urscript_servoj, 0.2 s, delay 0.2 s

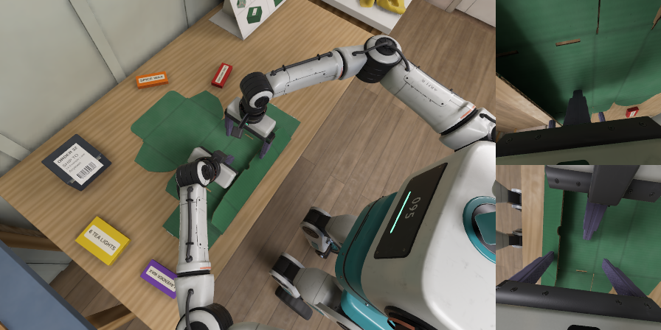R joints 92 13 -97 72 93 -85 -33, 532 -48 58, 2 0 -100, 100 3 2, 121. L joints 71 30 -80 79 99 -58 131, 546 16 20, 6 -61 -79, 100 4 5, 0. Torso joints 285. Base. Camera 353 276 743, 17 -36 -92, -79 -60 9
servoj([1.6130, 0.2287, -1.6848, 1.2574, 1.6264, -1.4800, -0.5746]) # right
rq_move(14) # right
servoj([1.2387, 0.5266, -1.3880, 1.3711, 1.7354, -1.0188, 2.2808]) # left
rq_move(255) # left
set_torso([0.285])
set_base([0.000, 0.000, 0.0000])

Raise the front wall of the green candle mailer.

servoj([1.5874, 0.2059, -1.6927, 1.1969, 1.5999, -1.4515, -0.6047]) # right
rq_move(16) # right
servoj([1.2269, 0.5117, -1.4000, 1.3507, 1.7409, -1.0345, 2.2740]) # left
rq_move(254) # left
set_torso([0.284])
set_base([0.000, 0.000, 0.0001])
